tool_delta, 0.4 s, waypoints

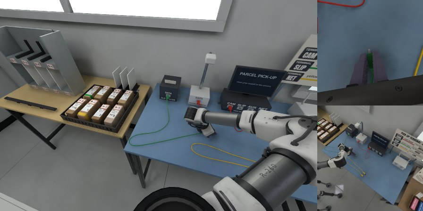R 305 599 412, 68 73 11, 15 0 -99, 11. Base. Camera 627, 0 69 72, 100 0 0

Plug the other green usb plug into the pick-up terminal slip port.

R501495499486500487497 B500500500
